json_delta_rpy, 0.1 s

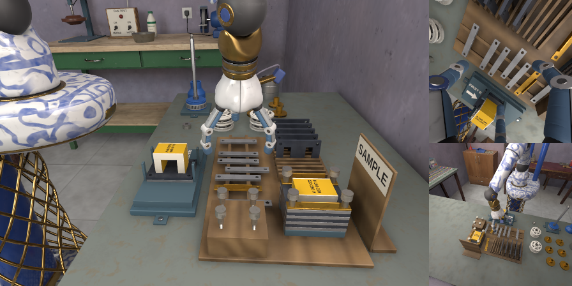R 536 -58 94, -3 26 -96, 6 -96 -26, 121, tips 0 -69 147, 60 34 147, -59 34 147. Base. Camera 541 -579 355, -9 88 -47, 100 8 -3

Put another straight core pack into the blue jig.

{"arm": {"position": {"x": 0.7, "y": 0.0, "z": -6.8}, "rotation": {"roll": 0.1, "pitch": 0.0, "yaw": -0.7}}}
